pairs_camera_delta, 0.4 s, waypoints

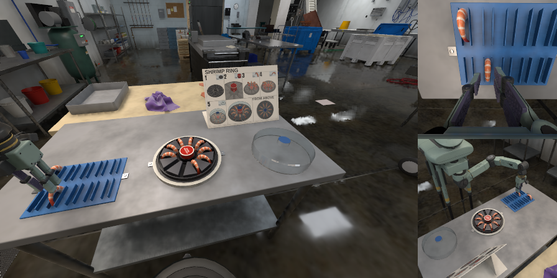R -492 137 446, 0 78 63, 98 -13 16, 27. Base. Camera 1312, 0 -78 -63

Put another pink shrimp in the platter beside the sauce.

position x=+1 y=+9 z=+9 rotation rx=+0.0 ry=-0.2 rz=+0.1 grip=-3 | base forward=+0 left=+0 turn_left=+0.0
